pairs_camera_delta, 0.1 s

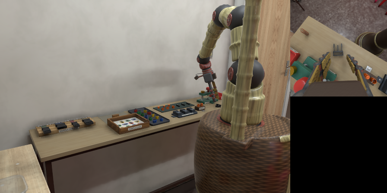R 469 10 1576, 31 94 13, -38 24 -89, 59. Base. Camera 487, 1 -96 -27

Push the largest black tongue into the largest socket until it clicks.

position x=+1 y=+5 z=+0 rotation rx=+0.2 ry=-0.1 rz=+0.0 | base forward=+0 left=+0 turn_left=+0.0
